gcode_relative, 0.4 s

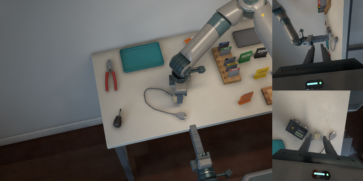R 451 -539 54, 0 0 -100, 20 98 0, 49. L 449 -340 132, 0 -100 0, 0 0 -100, 27. Camera 665 144 1473, -2 -47 -88, -98 20 -8

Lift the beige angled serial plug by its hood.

T1 G91 G1 X1.3 Y-0.6 Z-24.6 A0.1 B0.1 C0.5 S49.0
